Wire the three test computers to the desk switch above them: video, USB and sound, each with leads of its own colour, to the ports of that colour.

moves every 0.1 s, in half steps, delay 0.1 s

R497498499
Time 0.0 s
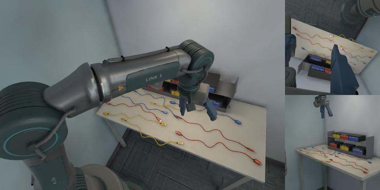C551 R520629328500600499409500541090e435552285

B496503500
B488511500
B480518500
B479520500
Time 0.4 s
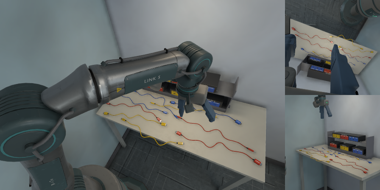C551 R517630326499600499409500541090e433552283

B486513500
hold
hold
hold
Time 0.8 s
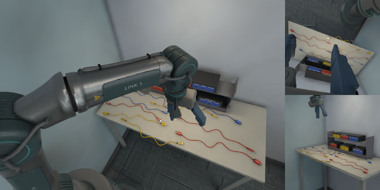C551 R510629324500600499409500541090e426552280

hold
hold
hold
hold
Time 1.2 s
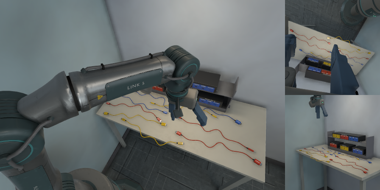C551 R510629324500600499409500541090e426552280

hold
R497500499
R497510497e503516501
R497526497e501530502
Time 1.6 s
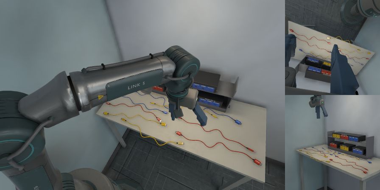C551 R510630324500600499409500541090e426552280

R496540500e503542501
R496546500e503544501
R497550499e503546503
R497548499e503544501
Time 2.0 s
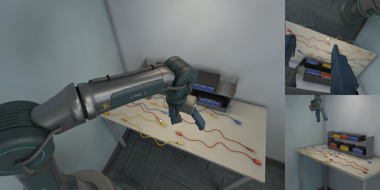C551 R510639324500600499409500541090e426559280

R497540499e503544501
R497536499e501544502
R497538499e503544501
R497540499e503544501
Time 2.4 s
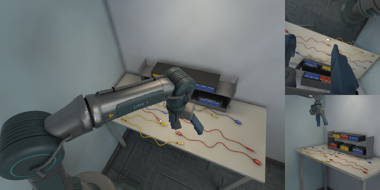C551 R510648324500600499409500541090e426569280

R497540499e503544501
R497542499e503544501
R497540499e501544502
R497540499e501544502
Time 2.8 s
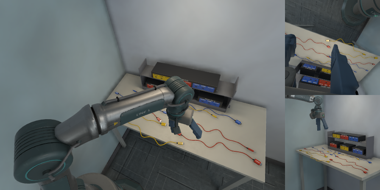C551 R510658324500600499409500541090e426577281

R497538499e501544502
R497538497e501544502
R497532499e500544500
R497522499e500538500
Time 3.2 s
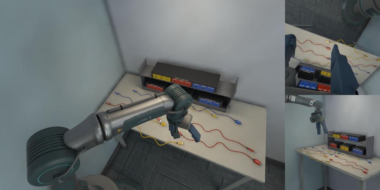C551 R510666324500600499409500541090e426586280

hold
hold
hold
hold
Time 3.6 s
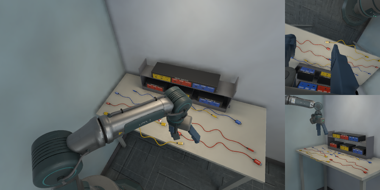C551 R510668324500600499409500541090e426591280

hold
E502501
E519512
E547530
E576549
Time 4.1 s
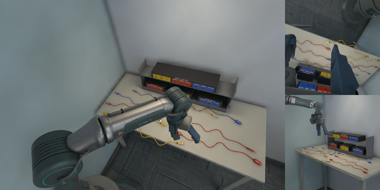C551 R510668324500600499409500541090e426591280

E590558
E581552
E554534
hold
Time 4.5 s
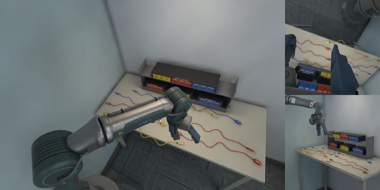C551 R510668324500600499409500541090e426591280

hold
hold
hold
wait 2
R499500503501496497500
